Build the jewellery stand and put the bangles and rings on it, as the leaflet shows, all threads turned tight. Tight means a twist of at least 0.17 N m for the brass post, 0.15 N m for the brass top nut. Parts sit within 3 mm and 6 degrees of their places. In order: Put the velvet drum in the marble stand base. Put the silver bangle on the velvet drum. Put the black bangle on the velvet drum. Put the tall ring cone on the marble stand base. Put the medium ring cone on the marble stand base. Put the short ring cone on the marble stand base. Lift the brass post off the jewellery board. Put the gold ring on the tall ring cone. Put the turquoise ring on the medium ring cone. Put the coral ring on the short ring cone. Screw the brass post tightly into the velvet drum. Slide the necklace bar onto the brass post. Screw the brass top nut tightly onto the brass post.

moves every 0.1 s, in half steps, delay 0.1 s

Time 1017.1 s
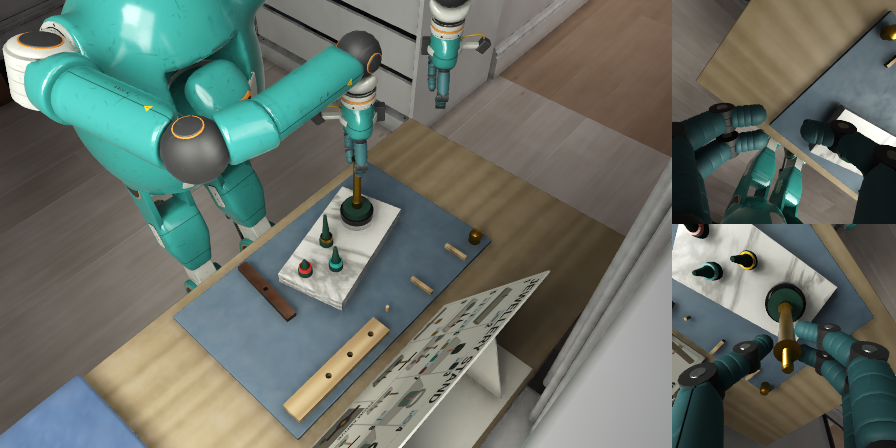C551 R506697449499600500481500598018t500482645i512517647m488517646e449640401 L547691490500600500494500400025t500522629i512479630m488479631e539625564

hold
R500500500
hold
Rt500504500i500496500m500496500
Rt500505500i500495500
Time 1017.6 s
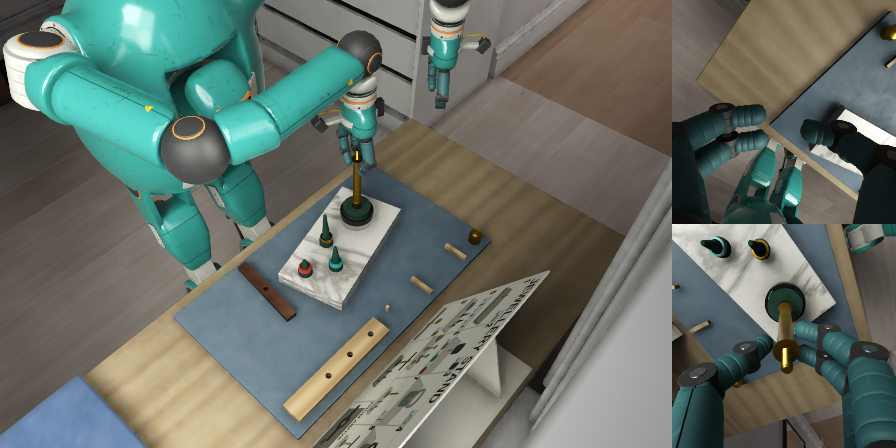C551 R506697449500600500462500592018t500482645i512517647m488517646e449641402 L547692490500600500494500400025t500522629i512479630m488479631e539625564

R499500501500504500500t500505500i500495500m500496500
R499500501500506500500t500505500i500495500m500495500
R500500500500508500500t500501500i500495500
R500500500500512500500i500494500m500495500
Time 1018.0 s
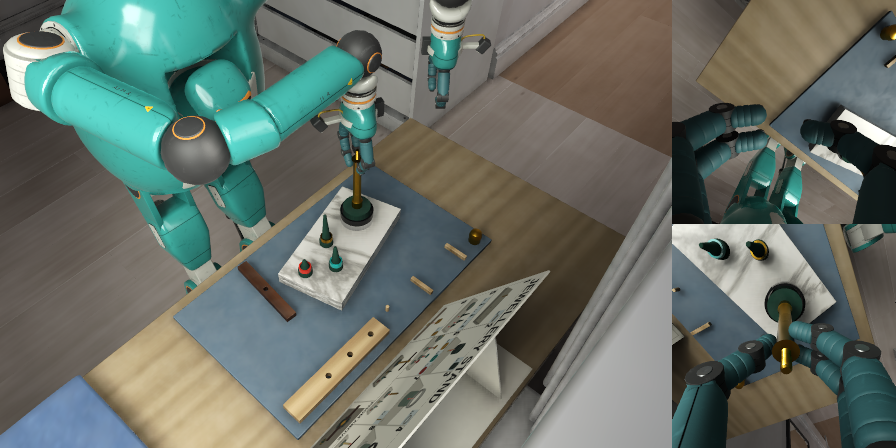C551 R506697449500600500466500594008t500486646i512512647m488511647e449641402 L547692490500600500494500400025t500522629i512479630m488479631e539625564

R500500500500522500500t500500499i500499499m500495500
R499500499500552500500t500513495i500491496m500492497
R499500499500582500500t500525487i500483491m500485492e497494497
R497500500500596500500t500529484i500480490m500481490
